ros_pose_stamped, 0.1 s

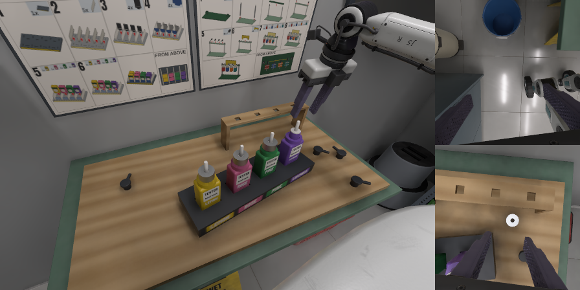R 453 -559 168, 20 -4 -98, -23 -97 -1, 59. L 250 360 98, 0 0 -100, 0 -100 0, 128. Base. Head -32 42. Camera 141 -44 507, 63 -40 -67, -53 -85 0
right_pose: {position: {x: 0.4534, y: -0.5592, z: 0.1684}, orientation: {x: 0.988, y: -0.117, z: 0.101, w: 0.009}}
right_gripper: {position: 0.0592}
left_pose: {position: {x: 0.2497, y: 0.3597, z: 0.0984}, orientation: {x: 1.000, y: 0.000, z: 0.001, w: 0.000}}
left_gripper: {position: 0.1280}
base: {forward: 0.0000, left: 0.0000, turn_left: 0.000}
head: {pan: -0.559, tilt: 0.729}

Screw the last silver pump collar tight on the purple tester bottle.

right_pose: {position: {x: 0.4765, y: -0.5749, z: 0.1284}, orientation: {x: 0.988, y: -0.116, z: 0.104, w: 0.013}}
left_pose: {position: {x: 0.2497, y: 0.3597, z: 0.0982}, orientation: {x: 1.000, y: 0.000, z: 0.000, w: 0.000}}
base: {forward: -0.0002, left: 0.0000, turn_left: 0.000}
